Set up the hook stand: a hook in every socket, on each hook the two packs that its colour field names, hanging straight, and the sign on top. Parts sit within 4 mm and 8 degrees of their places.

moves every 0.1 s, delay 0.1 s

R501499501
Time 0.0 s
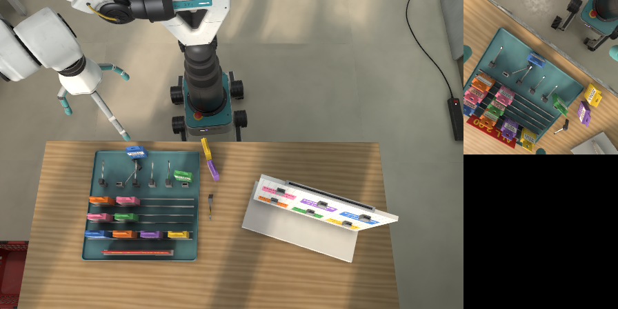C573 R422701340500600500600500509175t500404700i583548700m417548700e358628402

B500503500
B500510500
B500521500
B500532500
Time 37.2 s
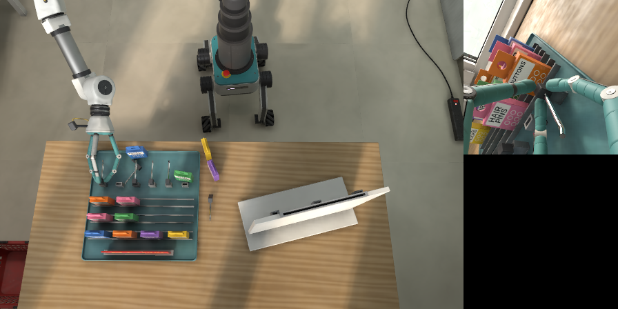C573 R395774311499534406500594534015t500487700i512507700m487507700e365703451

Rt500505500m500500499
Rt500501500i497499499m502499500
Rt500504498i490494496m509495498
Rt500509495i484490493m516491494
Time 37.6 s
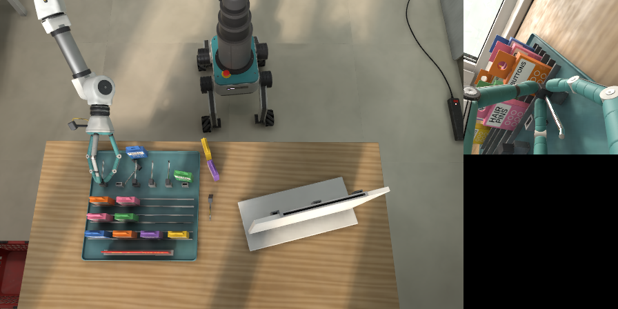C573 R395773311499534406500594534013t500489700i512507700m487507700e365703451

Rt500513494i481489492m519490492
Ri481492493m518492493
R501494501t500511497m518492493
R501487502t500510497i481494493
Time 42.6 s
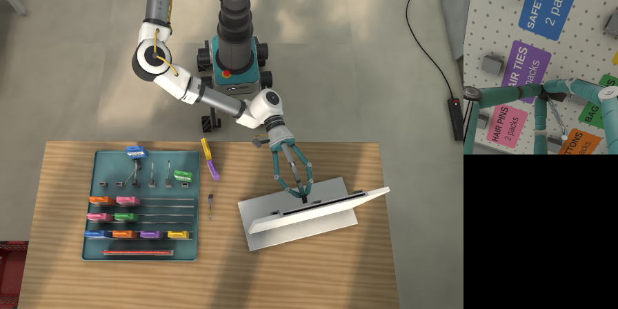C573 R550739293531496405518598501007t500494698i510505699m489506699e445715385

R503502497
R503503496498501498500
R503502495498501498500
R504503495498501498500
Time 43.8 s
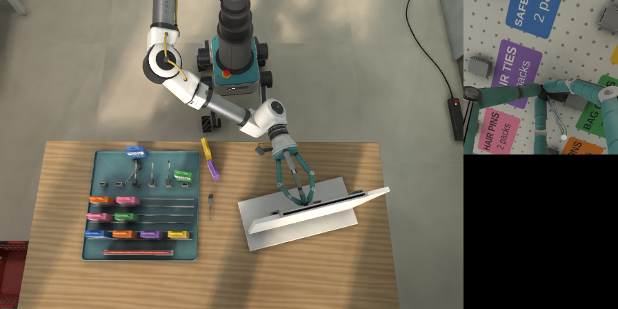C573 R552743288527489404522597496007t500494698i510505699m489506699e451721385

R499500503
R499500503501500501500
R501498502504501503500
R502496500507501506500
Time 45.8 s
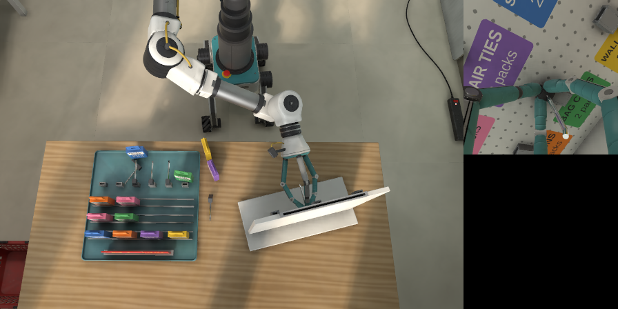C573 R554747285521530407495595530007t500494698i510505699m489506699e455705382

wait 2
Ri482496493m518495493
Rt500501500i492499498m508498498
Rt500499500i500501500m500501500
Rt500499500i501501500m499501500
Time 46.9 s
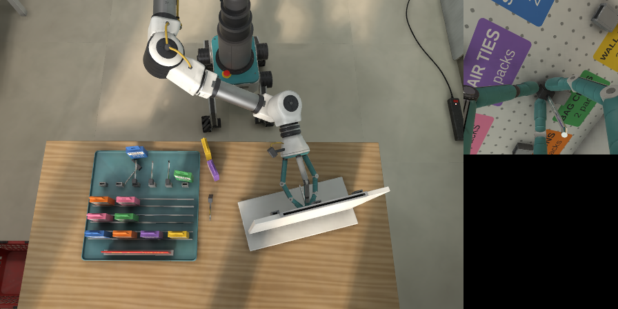C573 R554747285521530407496595529015t500489699i513506700m485508699e455706382

Rm501500500
Rt500499500
Rt500499500
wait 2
R499492509t500498500i501501500m499501500
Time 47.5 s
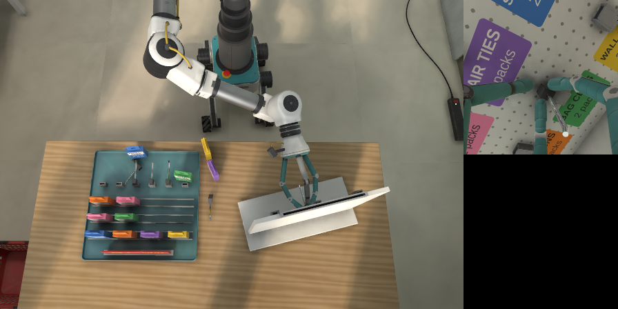C573 R554747285521530407496596529021t500483700i515508700m485509699e455706382

R495485517
R483476526504501501500
R468471530509502502500e463469502
R450473526515502503500e451461505
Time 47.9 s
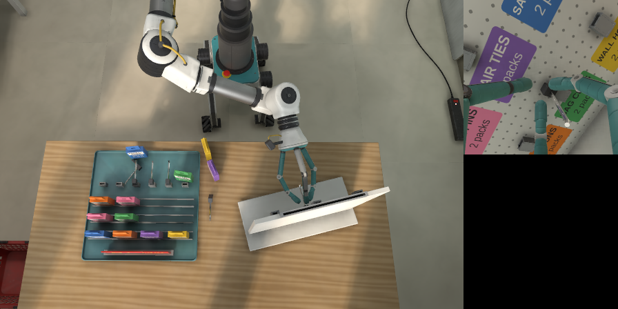C573 R549741292520533408496594533024t500482700i516509700m484509699e448700382

R436479520520503504500
R427488514522503504500
R425493513521504504500
R425499514519504503500
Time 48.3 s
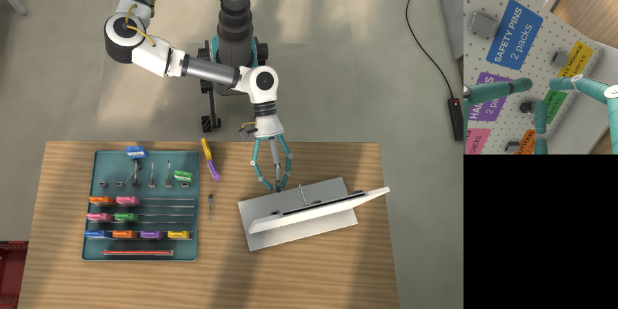C573 R529737297516552416494586551024t500482700i516509700m484509699e433690385

R426502515517504503500
R425505514515504502500e445488527
R425507514513504502500e448489529
R425507513512504502500
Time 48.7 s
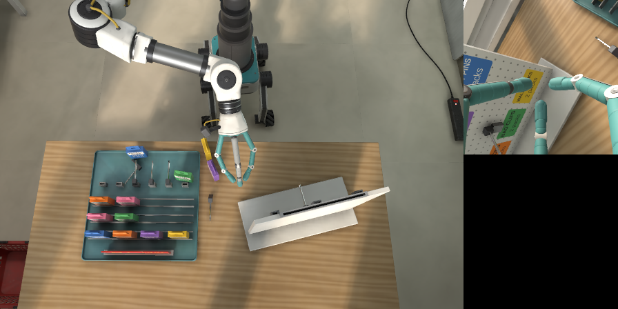C573 R503739303511567427495574567024t500482700i516509700m484509699e414684393

R425508513511504502500
R425508512510504502500
R425510511509504502500
R425512511509504502500
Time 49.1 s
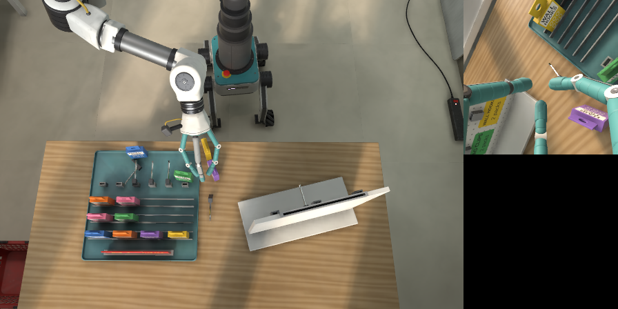C573 R477743308507576435496565576024t500482700i516509700m484509699e397683404

R426516510508504502500e465506534
R428521510508504503500e469508532
R431526508507504503500e474509529
R440532506506504502500e480512523
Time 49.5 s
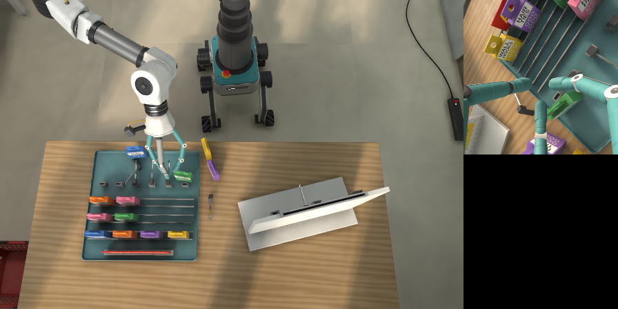C573 R451750312503582442498558582024t500482700i516509700m484509699e385685416

R452535502504504502500
R470536500
R486532496
R497521496
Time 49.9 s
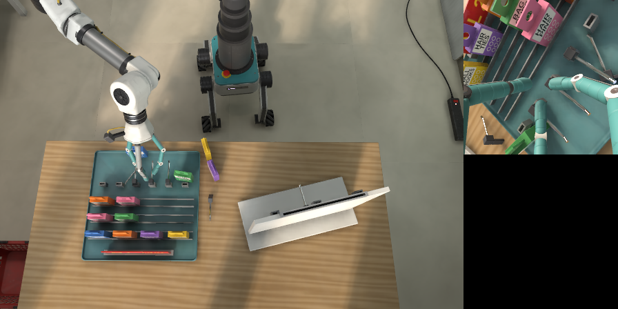C573 R435762312499584446501554584024t500482700i516509700m484509699e379689422

R501510499
R501502501500500500500
hold
R501498501
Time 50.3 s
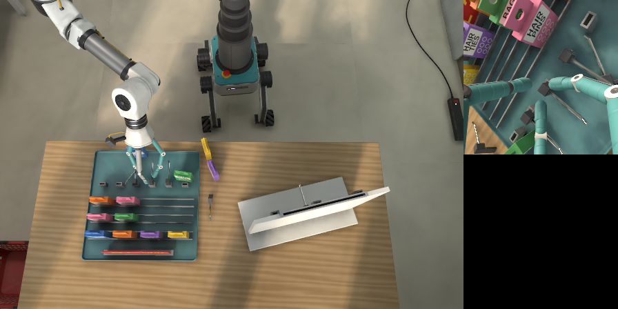C573 R435766311499584446501554584024t500482700i516509700m484509699e379691422

hold
R503501499
R504508496
R505514494
R504517494
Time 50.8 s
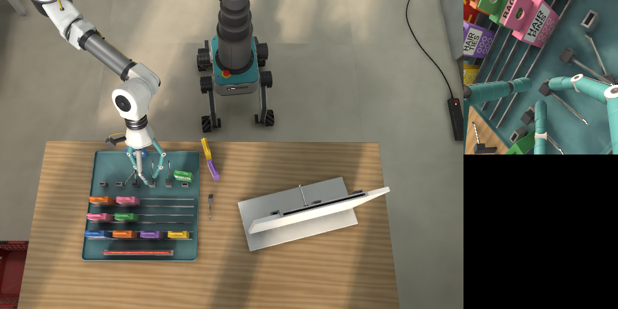C573 R435767311499585447501553585024t500482700i516509700m484509699e380691421

R502513496
R501507499
hold
hold
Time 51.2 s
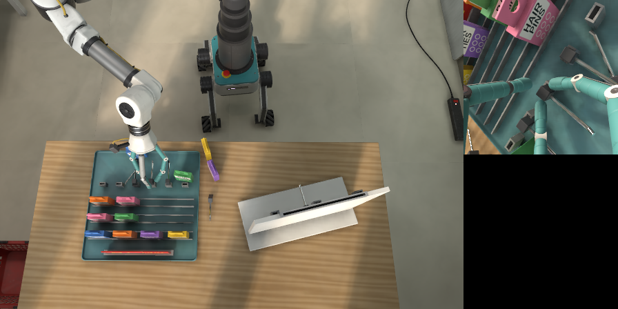C573 R436772309499585447501553585024t500482700i516509700m484509699e381693419

R501499501
hold
Rt500503500i497498500m502498500
Rt500505500i495497500m504497500
Rt500505500
Rt500505500i495497500m504498500
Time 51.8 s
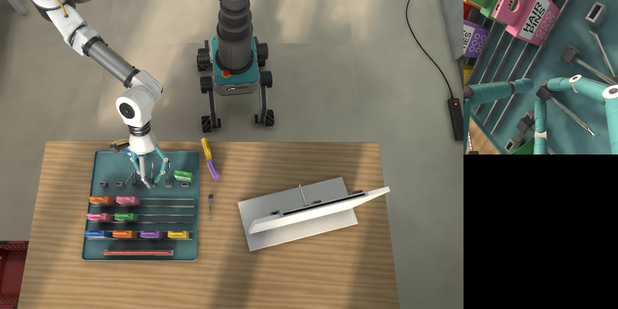C573 R436773309499585447501553585018t500484700i513508700m486508699e381693419

Rt500505500i499500500m501500500
Rt500505500
Rt500501500i497499499m502500500
Rt500506497i487493495m511494496
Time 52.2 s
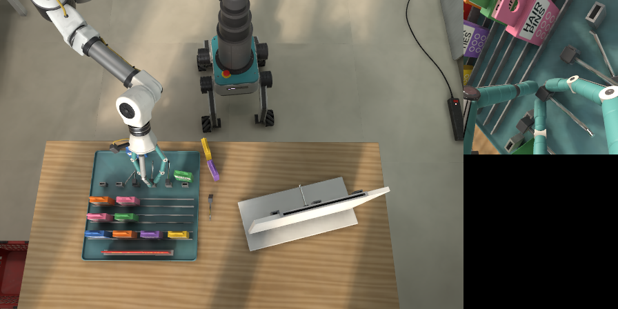C573 R436773309499585447501553585013t500490700i512507700m487507700e381693419

Rt500513494i478488490m520488491
Rt500518492i473485487m526486488
R501496502i474488488
R501486502m526490489
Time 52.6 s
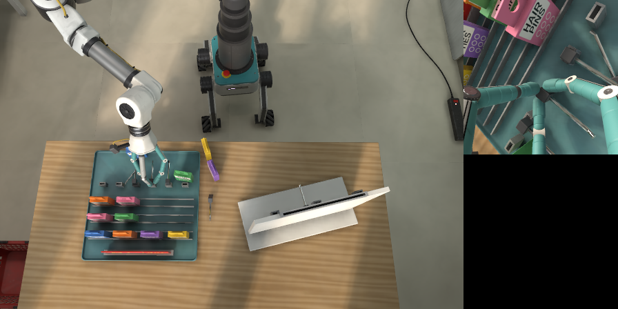C573 R436773309499585447501553585007t500493698i510503699m489504699e381693419

R503474503500501499500i474491489
R510460508503505494500t500514495e500484501
R519453515507511487500e500480502
R533453524511518479500t500510496i473493489m526489488
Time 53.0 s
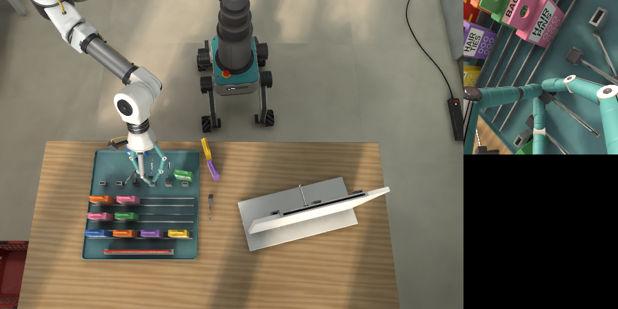C573 R438764310501585448505552585000t500500696i508501698m492503698e381689420

R544459532515523473500t500510496i477489490m520489491
R555467535518526471500
R552477529517523475500t500495504i498501501m501500502
R536486517511514484500i497501501m501500502
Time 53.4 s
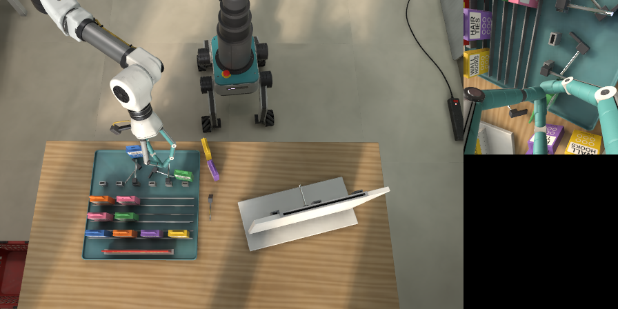C573 R450753319513590459536534587000t500501695i507501698m494503698e382685420

R517494508t500498503i495500501m503499501
Rm506498499
Rt500502499i491498496m509496496
Rt500503499i490497496
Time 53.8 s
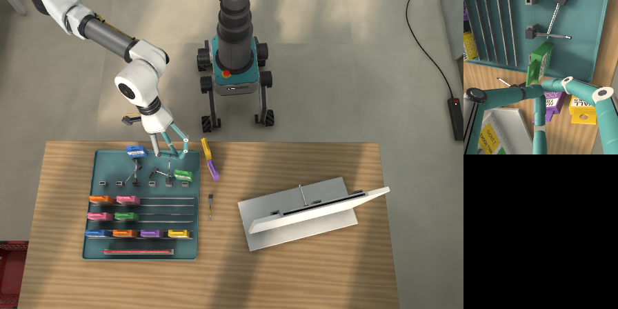C573 R460750324521591465551520584000t500498699i508502701m492503701e383684418

R494500500498498502500t500500499i493499496m506498497
R485502497496495505500t500492501i500503499m499502499
R468506493493490511500t500485501i507506499m493505499
R453509489490485516500t500485502i508507500m492506500
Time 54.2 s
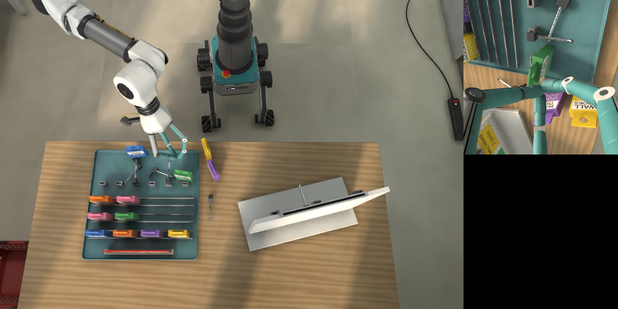C573 R458750323520591464549522584001t500497698i508503700m492503700e383684419

R439512486487482521500t500492500i507504500
R431515484486480524500e481511525
R434519484487481523500e484511522
R443522484489483521500
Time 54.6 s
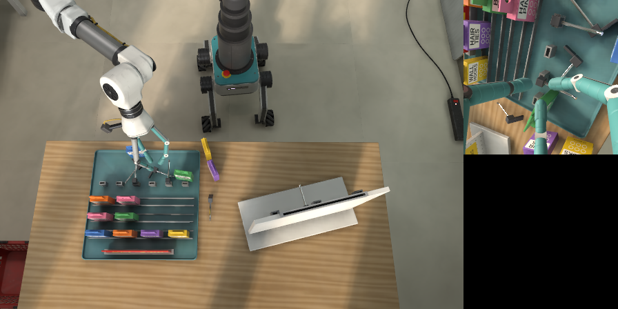C573 R439754318509589455525541587023t500482699i516509699m485509700e378688425

R462527486493488515500
R480530489
R494524493
hold
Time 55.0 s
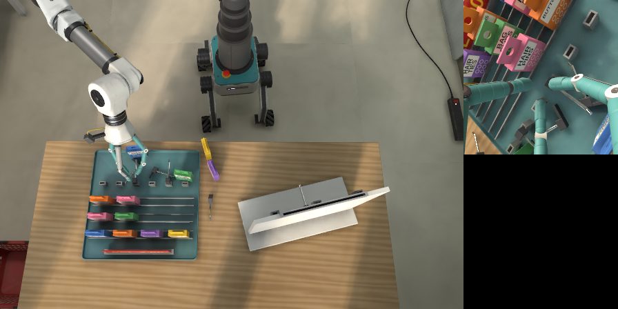C573 R422763312500585448502552585023t500482699i516509699m485509700e375691428

R501504501
hold
hold
hold
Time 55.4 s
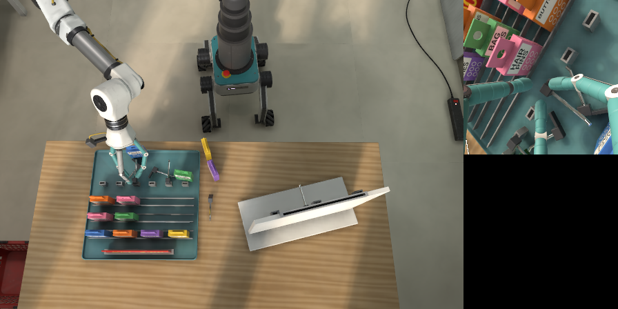C573 R422767311499585447501553585023t500482699i516509699m485509700e375693428

hold
hold
R502498501
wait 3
R502505499500499501500
R503512498
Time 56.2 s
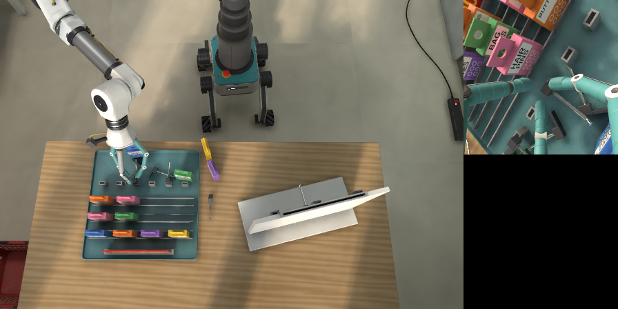C573 R422767311499585447501553585023t500482699i516509699m485509700e375693428

R503517496500498501500
R501516496
R500510498
hold
